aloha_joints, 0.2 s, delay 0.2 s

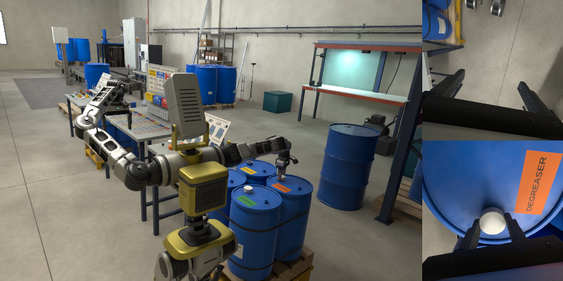R joints 48 94 -80 44 -64 71 105, 196 -754 26, 0 0 -100, -36 93 0, 49. L joints 122 28 -88 69 -68 116 -133, 471 168 385, 0 0 -100, 0 100 0, 110. Torso joints 414. Base. Camera -914 551 804, 78 -53 -32, -55 -83 4
[2.130, 0.484, -1.530, 1.203, -1.189, 2.016, -2.324, 1.00, 0.838, 1.645, -1.397, 0.770, -1.116, 1.234, 1.828, 0.44, 0.414, 0.000, 0.000, 0.000]

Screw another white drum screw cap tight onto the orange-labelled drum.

[2.131, 0.483, -1.530, 1.203, -1.189, 2.017, -2.324, 1.00, 0.799, 1.643, -1.370, 0.765, -1.109, 1.232, 2.400, 0.35, 0.414, 0.000, 0.000, 0.000]
